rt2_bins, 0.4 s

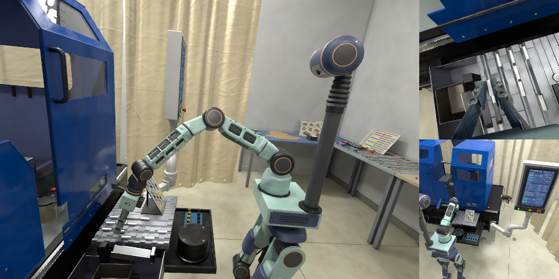R 698 151 899, 33 3 -95, 5 -100 -1, 17. Base. Camera 375 886 1514, -2 -96 -26, -100 0 9

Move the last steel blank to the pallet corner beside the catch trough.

0 178 131 119 128 128 128 255 128 128 128
